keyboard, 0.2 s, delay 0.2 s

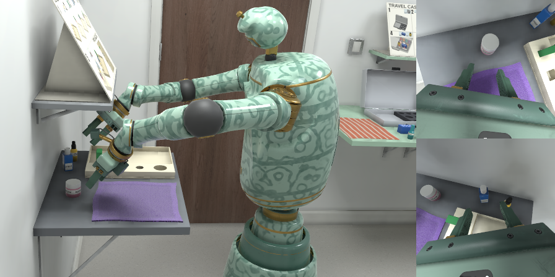R -355 569 1514, -65 68 -33, -56 -14 82, 60. L -280 609 1264, -53 82 21, 35 -1 94, 49. Base. Camera 679, 3 34 94, 100 -8 0

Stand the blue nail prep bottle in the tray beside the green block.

R> a8 f8 s6 k1 e2 l2 z3
